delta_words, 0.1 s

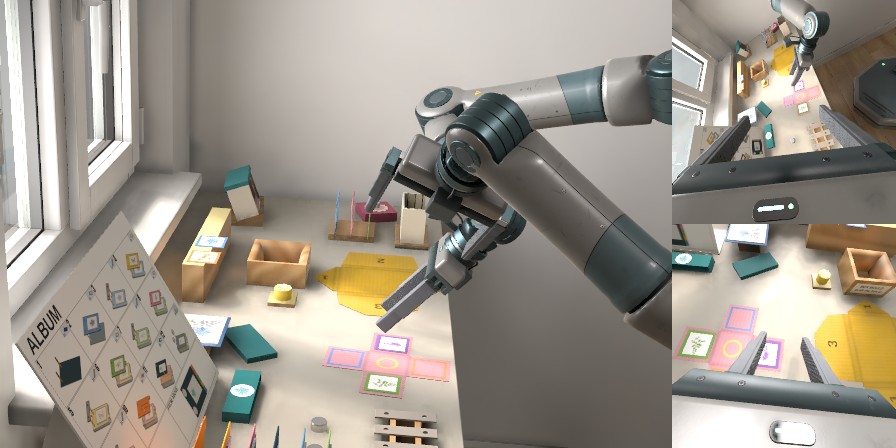R 132 742 1516, -64 76 10, 16 1 99, 64. L 136 446 1176, -15 68 72, 92 36 -15, 128. Base. Camera 784, 2 36 93, 100 -6 0

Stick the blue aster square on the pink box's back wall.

R left 51 up 43 away 35 ccw 1 tipleft 2 L right 1 up 1 tipaway 0 B500500500
